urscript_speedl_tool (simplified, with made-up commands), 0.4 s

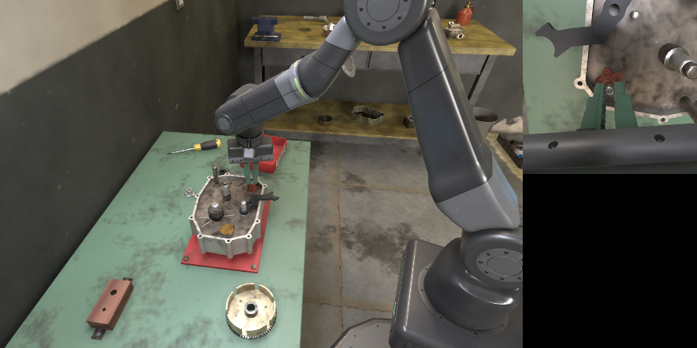R -35 554 651, 0 100 0, -99 0 -11, 9. Camera 676, -1 64 77, 100 1 0

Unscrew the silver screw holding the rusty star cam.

speedl(in_tool([0.002, -0.002, -0.001, -0.01, 0.00, -1.97]), a=5)
rq_move(255)
